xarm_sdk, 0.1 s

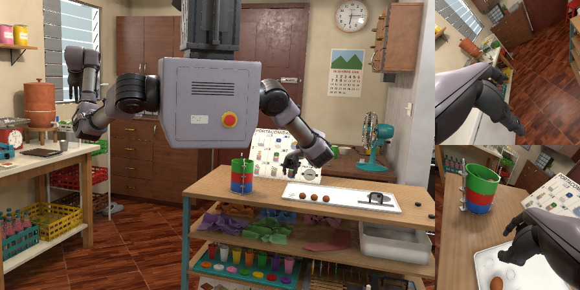R 533 -529 899, -5 15 -99, 96 28 0, 20, tips 15 22 125, 23 70 126, 5 43 74, -11 40 66, -27 37 59. L 592 425 1214, 0 0 -100, -100 0 0, 96, tips 15 12 123, 26 -105 124, 5 -106 125, -16 -106 122, -40 -102 103. Base. Camera -1181 236 1357, 96 -22 -18, -22 -97 4
right.set_servo_cartesian([533.3, -528.9, 899.0, -180.0, -9.2, 106.5])
right.set_gripper_position(176)
right.move_thumb(14.6, 22.1, 124.5)
right.move_index(22.6, 70.4, 125.6)
right.move_middle(5.0, 43.4, 74.0)
right.move_ring(-11.3, 40.1, 65.9)
right.move_little(-27.0, 37.4, 59.2)
left.set_servo_cartesian([592.2, 424.6, 1214.0, 180.0, 0.0, -90.0])
left.set_gripper_position(850)
left.move_thumb(15.0, 12.0, 123.1)
left.move_index(25.9, -105.4, 124.4)
left.move_middle(5.0, -106.2, 125.3)
left.move_ring(-16.1, -106.3, 121.7)
left.move_little(-39.7, -102.0, 103.2)
base.move(0.0, 0.0, 0.0)

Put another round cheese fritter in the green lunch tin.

right.set_servo_cartesian([506.0, -567.2, 878.2, -178.6, -12.6, 104.8])
right.set_gripper_position(178)
right.move_thumb(14.7, 21.9, 124.5)
right.move_index(22.2, 70.5, 125.6)
right.move_middle(5.0, 43.5, 73.4)
right.move_ring(-11.4, 40.2, 65.3)
right.move_little(-27.0, 37.4, 59.3)
left.set_servo_cartesian([592.4, 424.6, 1214.1, 180.0, 0.0, -90.0])
base.move(0.0, -0.2, 0.0)
